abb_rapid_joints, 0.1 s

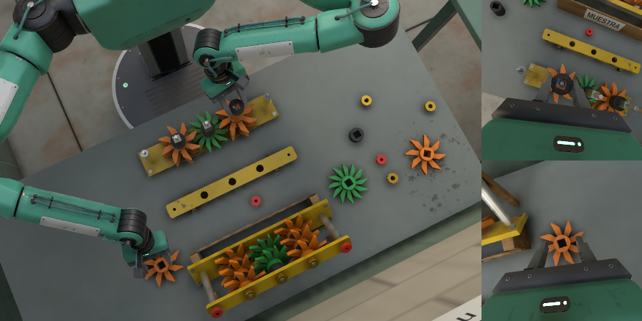R joints 99 47 -117 101 62 -55 -108, 685 -282 63, 50 -4 -86, -9 -100 -1, 57. L joints 108 26 -103 143 71 -92 -53, 397 93 168, 50 9 -86, 18 -98 -1, 40. Torso joints 627. Base. Camera 712 -60 1367, -14 8 -99, 43 90 1
T_ROB_R: MoveAbsJ [99.4,47.2,-117.5,101.0,61.9,-55.0,-108.0], vmax, fine, tool0;
T_ROB_R: g_MoveTo 57.2;
T_ROB_L: MoveAbsJ [107.9,25.8,-103.5,142.7,71.0,-92.4,-52.8], vmax, fine, tool0;
T_ROB_L: g_MoveTo 40.0;
Set_torso [627.4];
Set_base [0.0,0.0,0.0];

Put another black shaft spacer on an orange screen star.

T_ROB_L: MoveAbsJ [107.0,25.1,-105.6,142.7,68.7,-91.6,-51.6], vmax, fine, tool0;
T_ROB_L: g_MoveTo 0.6;
Set_base [-0.1,0.0,0.0];
